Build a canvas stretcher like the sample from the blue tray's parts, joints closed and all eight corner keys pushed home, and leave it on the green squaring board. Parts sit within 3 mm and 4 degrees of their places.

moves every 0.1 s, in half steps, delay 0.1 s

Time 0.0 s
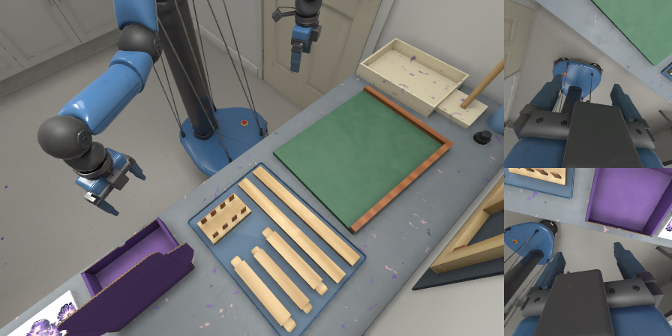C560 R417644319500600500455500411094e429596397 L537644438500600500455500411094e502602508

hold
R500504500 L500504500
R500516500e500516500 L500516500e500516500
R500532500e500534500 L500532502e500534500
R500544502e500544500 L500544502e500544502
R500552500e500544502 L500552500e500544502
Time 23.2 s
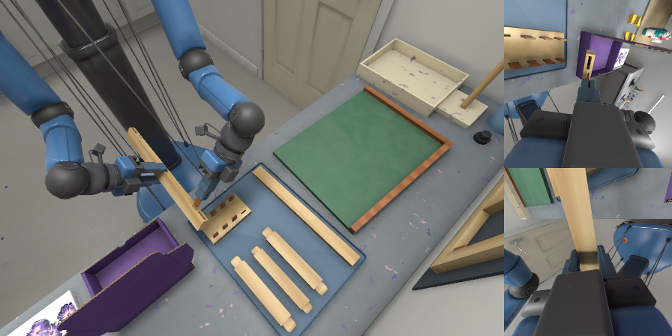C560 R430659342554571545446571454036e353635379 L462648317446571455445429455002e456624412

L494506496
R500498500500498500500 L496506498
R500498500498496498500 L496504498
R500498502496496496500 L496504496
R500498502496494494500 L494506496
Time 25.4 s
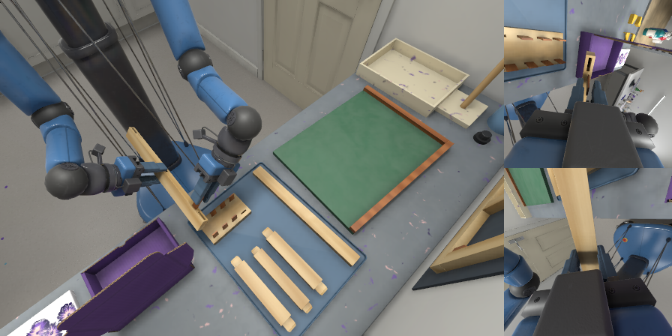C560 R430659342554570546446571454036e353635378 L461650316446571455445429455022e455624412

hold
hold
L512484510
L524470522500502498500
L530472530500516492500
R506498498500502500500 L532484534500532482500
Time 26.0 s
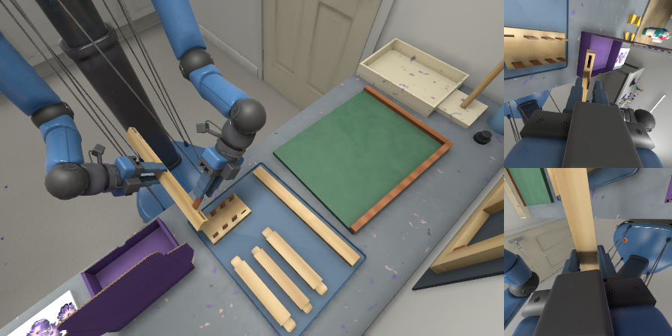C560 R430659342554570546446571454036e353635378 L464646319446572456443430456022e456624412

R534500480 L524506528500544474500
R560500461 L514528520498552468500
R563498457500502502500 L512538514498556466500
R554498465 L512540514500558466500
R530498482 L512536518500558466500
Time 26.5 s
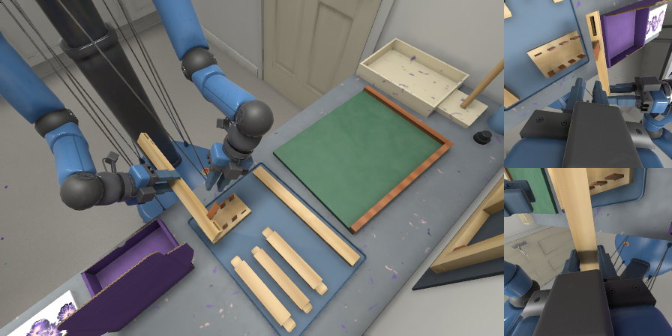C560 R442659334554571545445570455036e360634370 L470651326452585478414449491022e459621407

L512534518498558466500
L514534518498558466500
R498498502 L514534516498556466500
L516536514498556466500
L516536512498556466500
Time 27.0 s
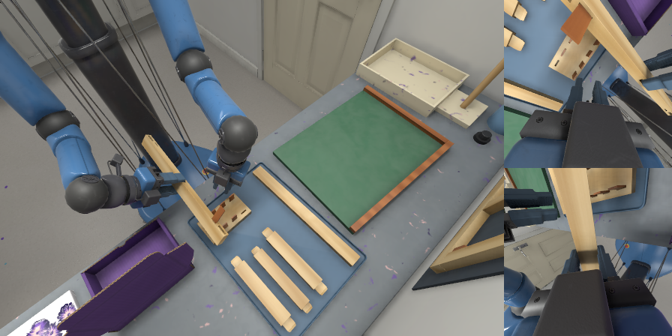C560 R444658333554571545445570455036e362633367 L474662330478598498413482546022e455620403

L516536510498554466500
L514538508498548470500
L510542508498532480500
L504544504500516490500
L502530502
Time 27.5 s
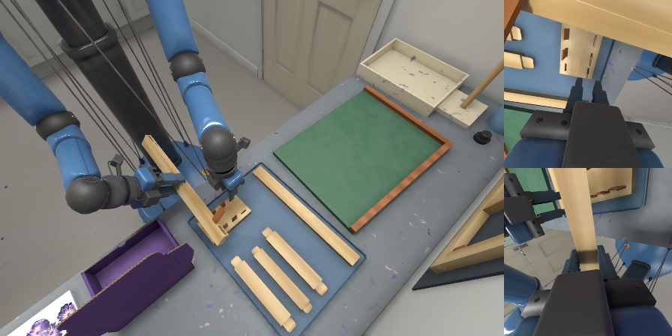C560 R444658333554571545445570455036e362633367 L477674332500600500433500574022e450623407

L500510500
hold
hold
L498516500
L498534500498500502500
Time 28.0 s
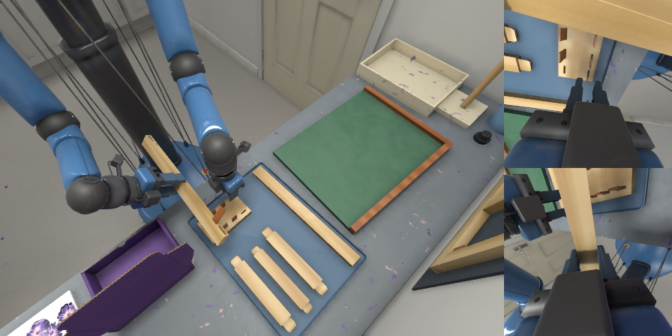C560 R444659333554571545445570455036e362633367 L477676332500600501433500574022e450623407

L498538500
L500530500
L500516500
L498504500
hold
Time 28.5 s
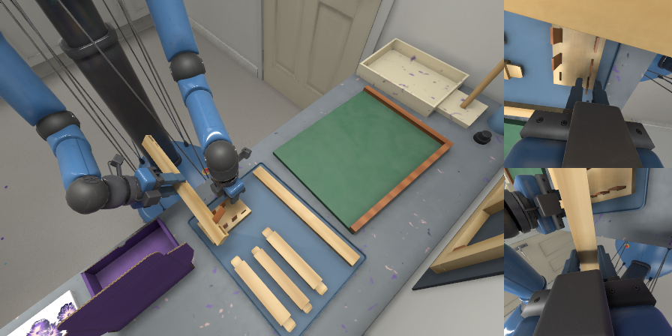C560 R444659333554571545445570455036e362633367 L477683332499600500433500575022e450623407

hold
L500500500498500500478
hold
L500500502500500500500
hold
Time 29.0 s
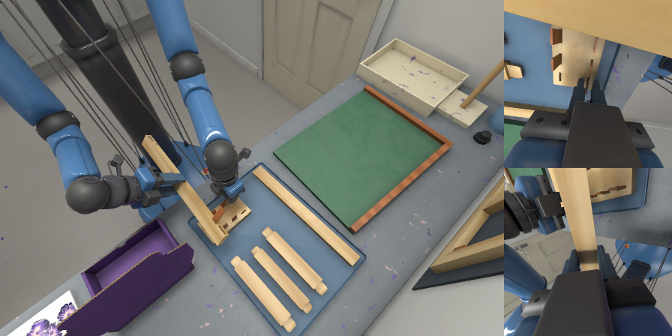C560 R444659333554571545445570455036e362633367 L477683332499600499433500575008e450623408

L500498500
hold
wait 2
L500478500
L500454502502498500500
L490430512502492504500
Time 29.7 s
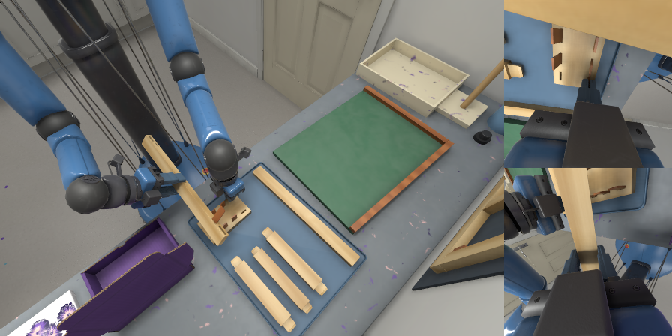C560 R444659333554571545445570455036e362633367 L477681332499600499433500575002e450623408

L478416522502482510500
L459430541500462522500
L441452553498448532500
L435464559492440536500
L435464559488436538500
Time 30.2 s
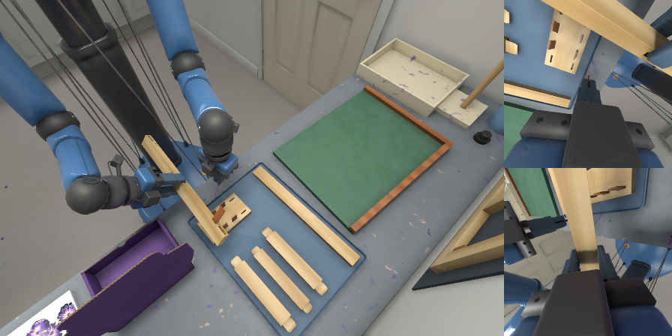C560 R444659333554571545445570455036e362633367 L469664340485599497417490555002e449626414

L435462559493436540500
L433462559497440542500
L435462559503442544500
L437462559509444544500
L437462561515448544500
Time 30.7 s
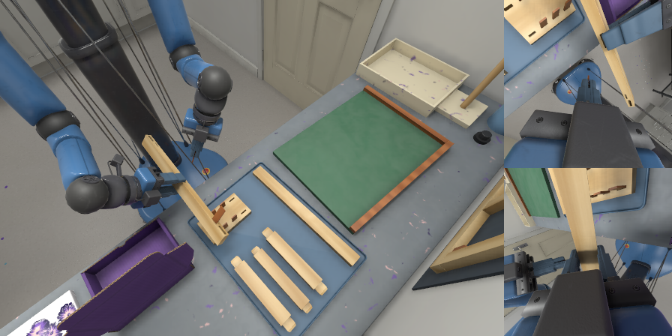C560 R444659333554571545445570455036e362633367 L450652358457586474411455498002e440634439

L437464561515450542500
L439466555510448538500
L443472545504450532500
L450494523502466522500
L460516499500484512500
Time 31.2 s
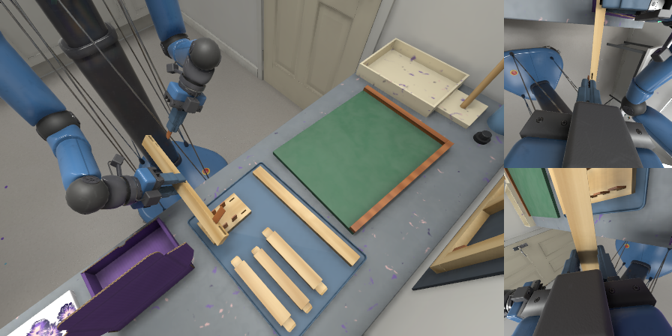C560 R444659333554571545445570455036e362633367 L435644371446573459439432460002e430635457

L478518490500494506500
L494508496500498502500
hold
hold
hold
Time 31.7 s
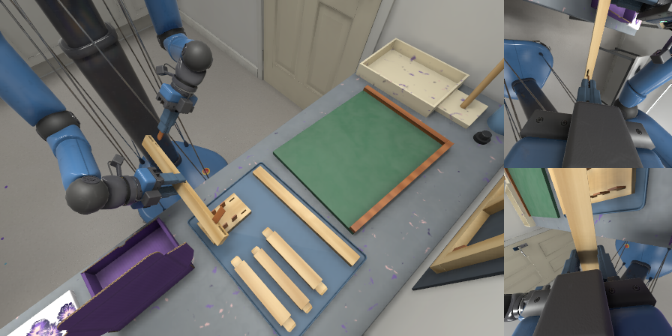C560 R444659333554571545445570455036e362633367 L430647371445570455446429455002e427634463

hold
hold
hold
L498506494
L496510488
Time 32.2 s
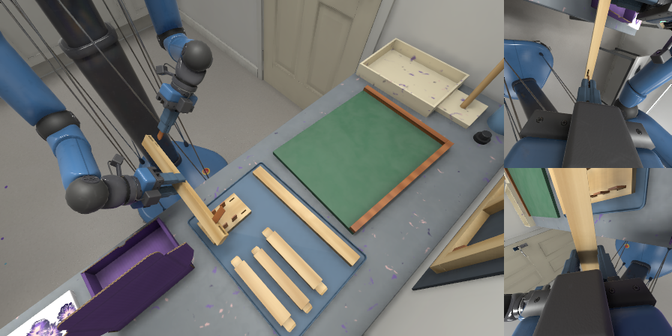C560 R444659333554571545445570455036e362633367 L430646371445570455446429455002e427634463

L492510490
L492510492
L494508494
L494506496
L494506496
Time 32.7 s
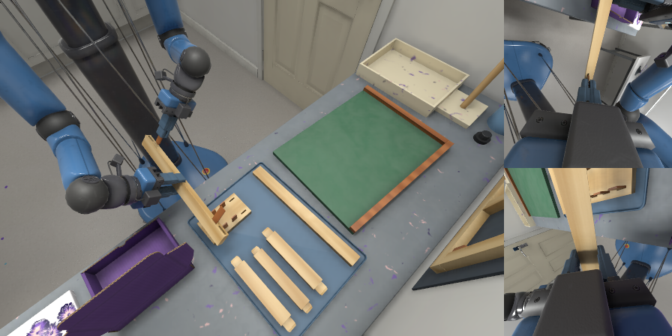C560 R444659333554571545445570455036e362633367 L428649368445570455446429455002e428634463

L496506496
R500498500502502500500 L496506498
R500498500504504502500 L496504498
R500498502504506502500 L496506496
R500498502506506502500 L494506496
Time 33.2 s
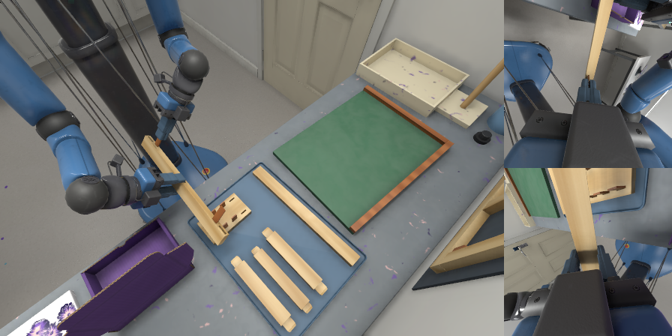C560 R444659333554571545444570456036e362633367 L427651368445570455446429455002e428634463

R502498502506506504500 L494504496
R502496502506508504500 L496504496
hold
hold
R502496502504502500500 L498502500
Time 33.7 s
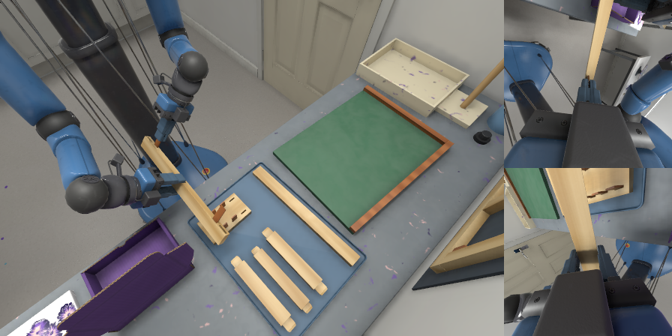C560 R444659333554571544443570457037e362633367 L426651367445570455446429455002e428634463

R502496502502500498500 L500500500
R500498502500498498500 L502498502
hold
R500498500500500500500 L500498502
hold
hold
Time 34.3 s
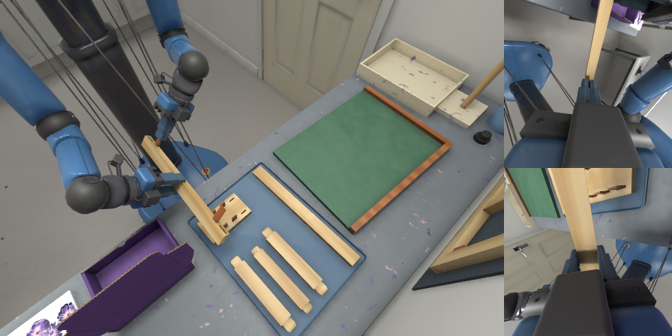C560 R444658333555571545445571456036e362633367 L427651367445570455446429455002e428634463

hold
L500500500500500500520
hold
hold
hold
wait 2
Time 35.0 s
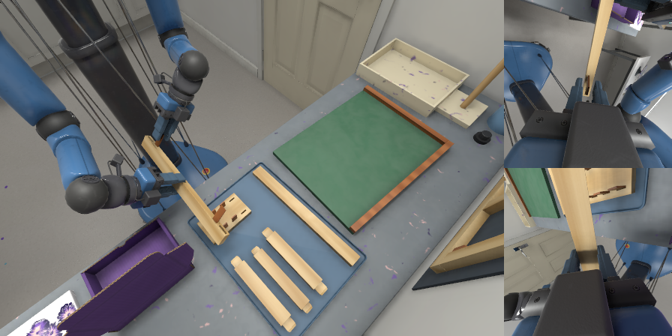C560 R444658333555571545445570456036e362633367 L427651367445570455446429455022e428634463

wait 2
L510484510500500500540
L526470520500500498540
L556474523504498490540
R498500502498500502500 L582488521506496478540
R494508508486500516500 L600514511510494468540
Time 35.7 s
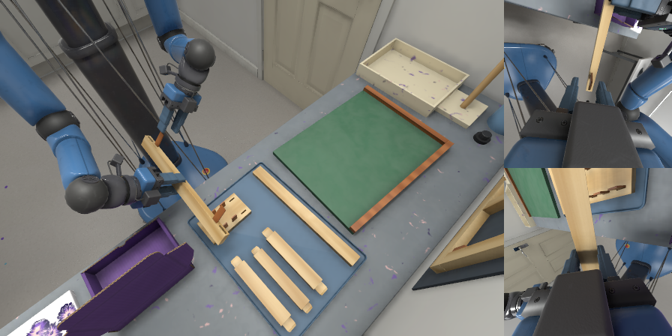C560 R444658333554572544444570455036e362633367 L438646372452575455441434453050e428634460

R488518514474500530500 L610536503511494460540
R482520516465498540500 L616546499511492454532
R478520516459498545500 L618546497513492452500
R478518518459500545500 L618544499513492454500
R480514516463500542500 L618542499511492454500
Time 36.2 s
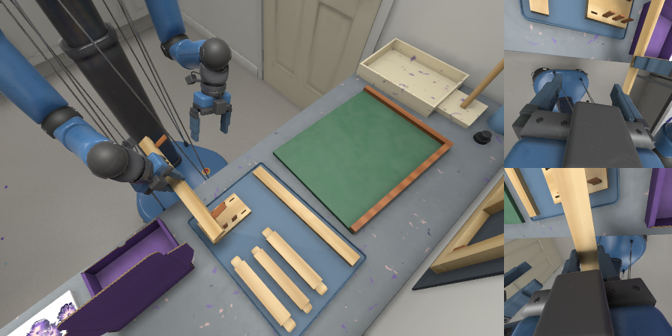C560 R440664337526594520427533440036e364634370 L466656371484591462426464444094e431635453

R484510512470500534500 L612540497511492454500
R488506508478500524500 L602536499511492458500
R492504504488500514500 L582530499510494466500
L560520499506496474500
L532510500
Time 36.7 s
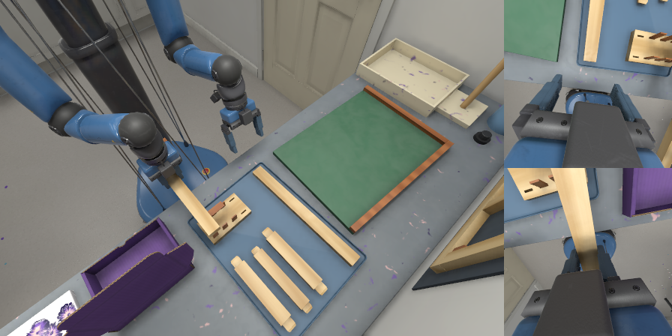C560 R437666339502600499423501436036e367633373 L494666371521593471422498437094e435635449

L510504500502498494500
hold
hold
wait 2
B500501500
B500506500
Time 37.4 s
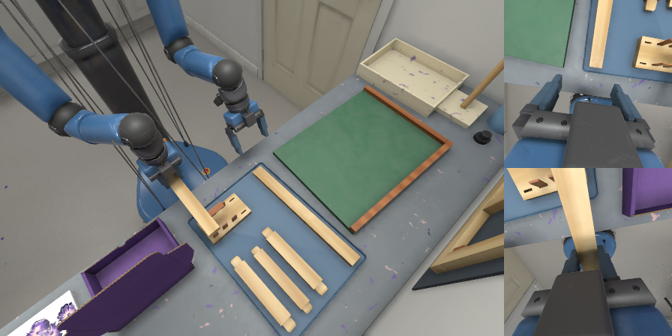C560 R436666339503600500423502436036e367633373 L495667370524593472423500436094e435635449

B501513499
B502521498
B503528498
B504534499
B504539498
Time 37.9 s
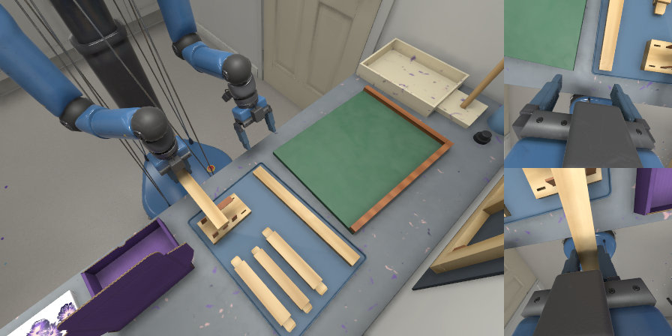C560 R446666346503600500423502437036e377633380 L505666377524593471423501437094e445635455

B504544497
B505549497
L500498502 B506553497
B506557497
B506559497
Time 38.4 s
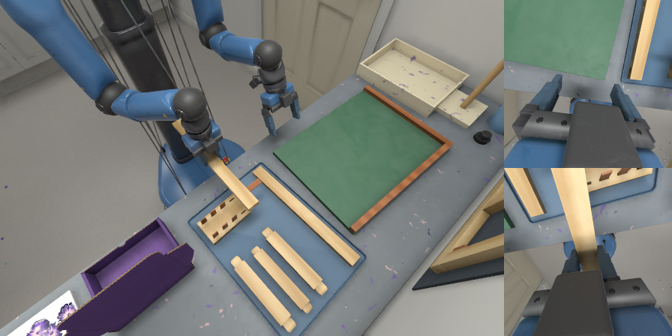C560 R465666359503600500422502437036e395633392 L524666389524593471422501438094e463635466

B506561497
B506563496
B506564496
B507563497
B507562497
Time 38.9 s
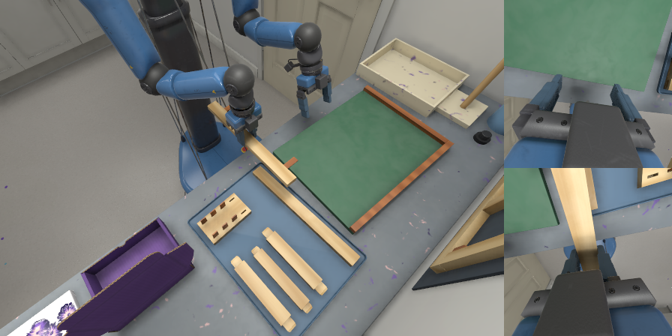C560 R494666377503600500421502438036e422633411 L553666406523593471421500439094e492635484

B506560496
B506558496
B506555497
B505551498
B504546498
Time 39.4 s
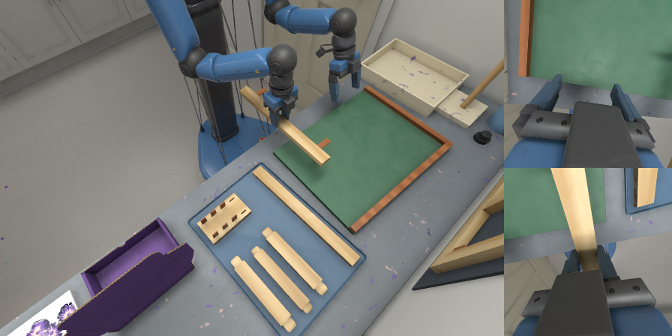C560 R520666393502600499420502439036e450633428 L580666422523593470420500440094e521635501

B504541498
B504535498
B503529498
B502523498
B502517499
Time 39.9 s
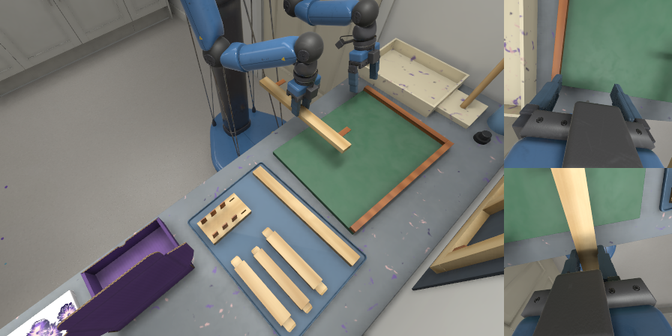C560 R537666403502600499420501440036e468633440 L597667432522593470420500440094e539635512

B501510500
hold
hold
hold
hold
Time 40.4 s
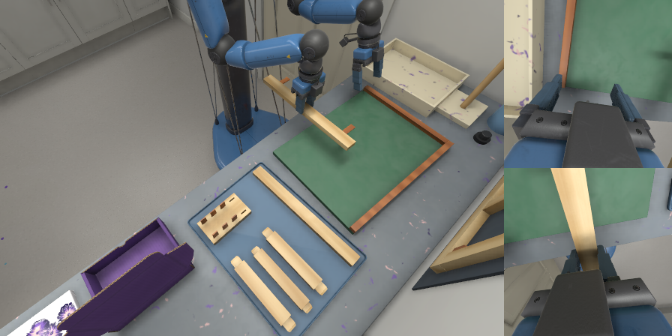C560 R539666405503600500420502440036e472633442 L599666433523593470420500440094e543635514

hold
hold
hold
hold
hold
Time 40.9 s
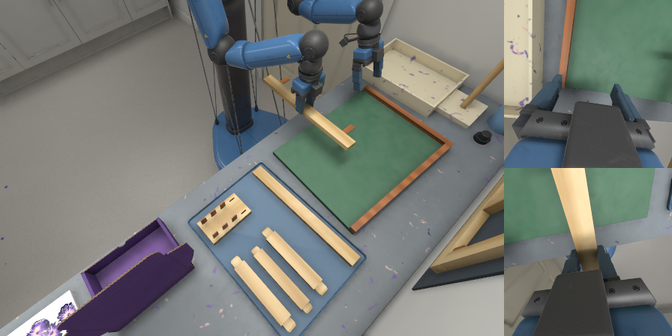C560 R540666405502600499420502440036e472633442 L600667434523593470420500440094e543635514

R518508490500478500500 L510494494504522500500
R540518482500456500500 L522488490508544502500
R556526475500444500500 L532486488512556502500
R562528473498436500500 L536484488514562502500
R562526471498434500500 L534482488514566504500
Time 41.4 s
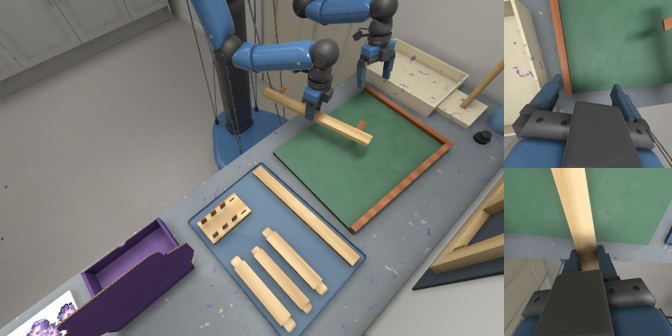C560 R548671401502600501445502417036e478632439 L604664431512595471405503470094e548635508

R560522471498434500500 L532482488514566502500
R560516471498434498500 L532482490512564502500
R560510473500434498500 L530484492512558502500
R562508473500434500500 L524486494510546502500
R562506471498434500500 L518490494506534500500
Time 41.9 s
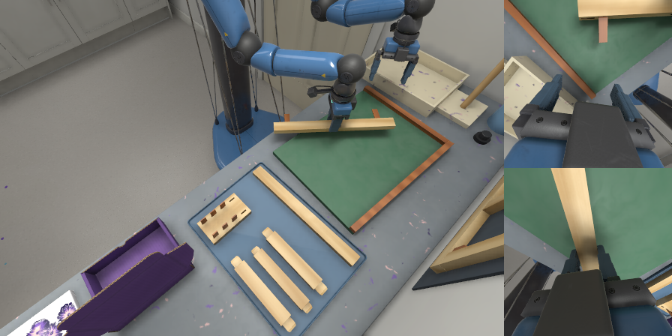C560 R565676393502600501505501400036e492625431 L613660428495598481404501528094e563630494

R560504471498434498500 L510494498504518500500
R556506473498438498500 L502498500502506500500
R544520479498452500500
R530536488500466500500
R514540494500482498500
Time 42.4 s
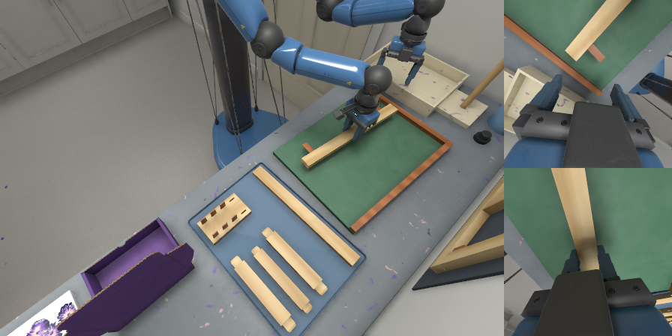C560 R580680386501600501556500417036e508614423 L615659428493598484408500540094e567628491

R504532498
R500518500
hold
R498498502
hold
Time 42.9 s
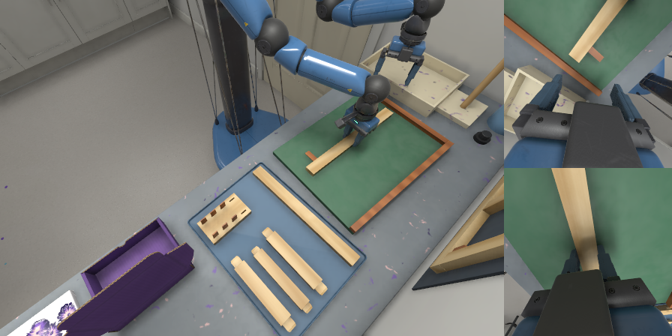C560 R581686385502600501560500420036e511611422 L615659428493598484408500539094e567628491

hold
R500500500500500500518
hold
hold
hold
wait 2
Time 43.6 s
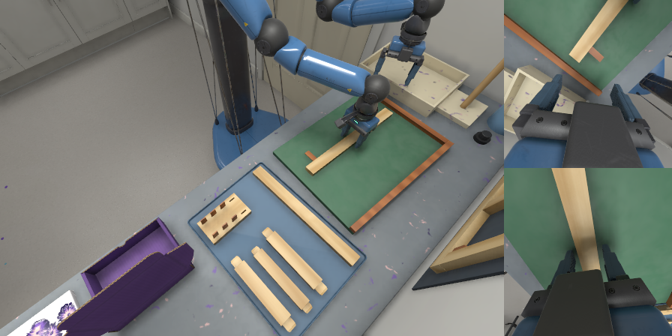C560 R581686385502600501560500420054e511611422 L615659428493598484408500539094e567628491

hold
hold
R482476490500500500540
R460456479 L498504498500504500500
R428468461500502502500 L490528480506520496500
R401488447 L482556460510540490500
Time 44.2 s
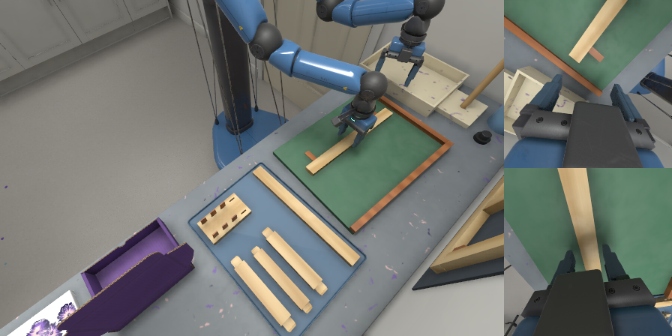C560 R575681382502600501560500420056e506614422 L615660427493599485409500542094e567628491

R391500439498500502500 L475576446514554488500
R395504441 L475584444516558488500
R415516453500500502500 L481580456512546490500
R442530469 L488572472506530492500
R472536484 L494556488502514496500
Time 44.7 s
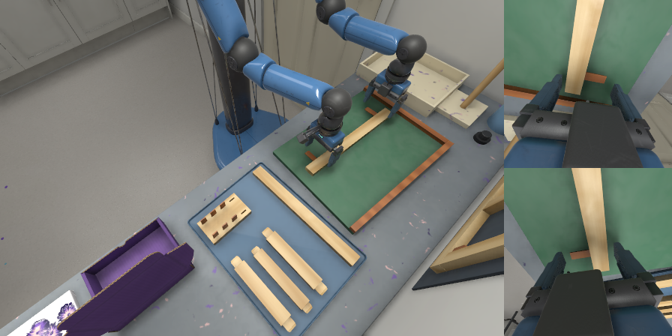C560 R549683368501600500560500420094e490623421 L609681414499600500437500577094e565626482

R492532496 L500536498
R500518502 L502518502
R500506502
hold
hold
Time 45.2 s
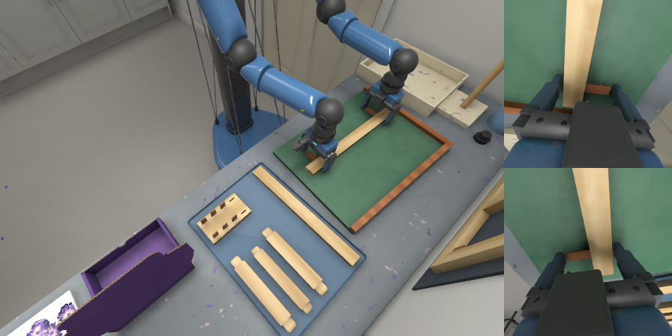C560 R547688367500600500560500420094e488624421 L609688414500600500440500580094e565625481

hold
hold
R502498500500500500460 L500500500500502500460
R502500498500498500460 L500500498500502500460
R504500496498498500460 L504500494500500500460
R504500494 L506498492
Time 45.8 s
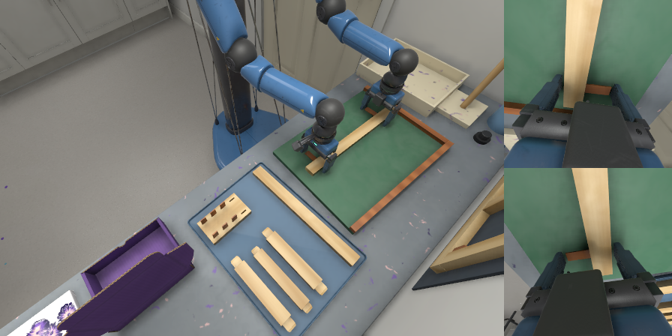C560 R547688367500600500560500420094e488624421 L609688413500600500440500580094e565625481

R506500492 L506498494
R506500494500500500460 L504500496500500500460
R502498496500500500460 L502500498500500500460
R500500498500500500460 L500500498500500500460
R500500500500502500460 L500500500500500500460
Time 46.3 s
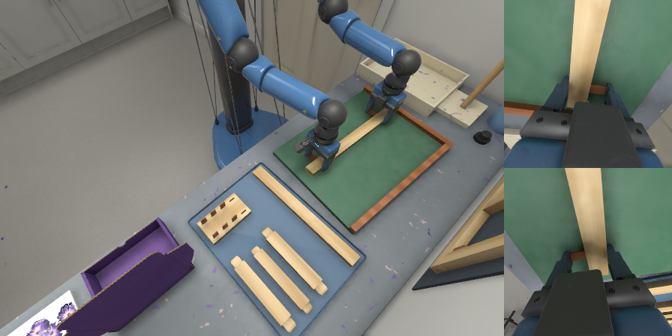C560 R548688365500600500561500420066e490623420 L610688412500600500440500580065e566624479

R500500500500502500460 L500500500500500500460
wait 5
R500500500500500500515 L500500500500500500515
hold
hold
hold
hold
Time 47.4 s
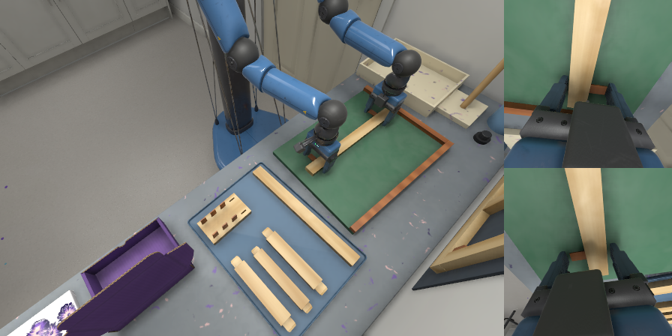C560 R548688365500600500560500420081e490623420 L610688412500600500440500580080e566624479

hold
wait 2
R500462502500504500500 L500462502500498500500
R502430508500510498500 L500430506498492500500
R508434528498530490500 L500436520492470500500
R513458548498550486500 L498458536486448502500
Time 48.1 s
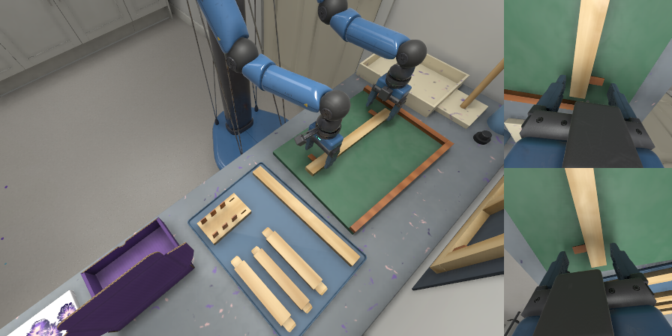C560 R549679366502600499555498416081e489623420 L610679412500600498436501577080e566624480

R517474556500562484500 L499474542482438502500
R519482556500564482500 L501482542482436502500
R517486554498564482500 L503486542484436502500
R517486552498564482500 L503486540484438502500
R517486552498564482500 L503486542484438502500
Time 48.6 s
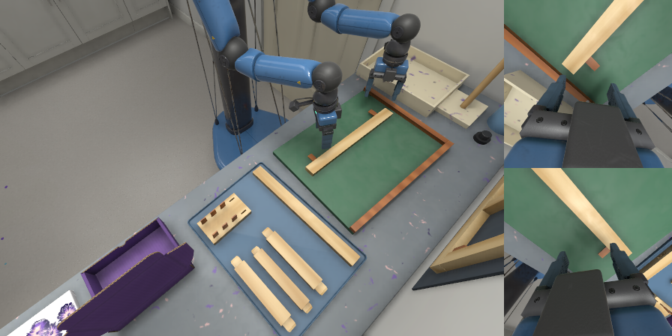C560 R554672383517598491493492401081e480630434 L610672425504598482403508521080e558632496

R515486552498562484500 L503484542484438502500
R515484554500562484500 L505484542484438502500
R515484552500564482500 L505486542482438502500
R513486548498562482500 L505486542484440502500
R513488544498556484500 L502486538486446502500
